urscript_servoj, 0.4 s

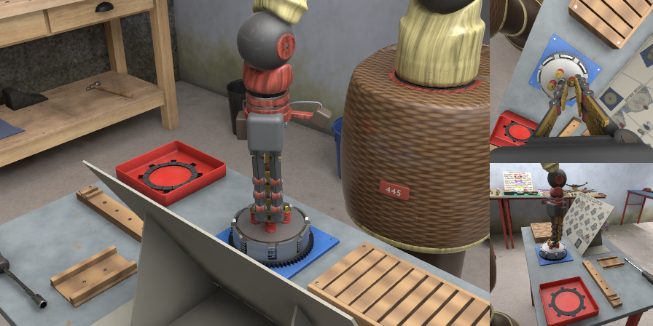R joints 13 10 38 102 0 29 51, 493 -102 97, -1 0 -100, 90 43 0, 16. Torso joints 271. Camera 1154 331 620, -71 -51 -49, -57 82 -3
servoj([0.2208, 0.1806, 0.6714, 1.7880, 0.0087, 0.5044, 0.8945])
rq_move(224)
set_torso([0.271])

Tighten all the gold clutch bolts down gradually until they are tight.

servoj([0.2198, 0.1213, 0.6372, 1.8138, 0.0066, 0.5718, 0.8715])
rq_move(213)
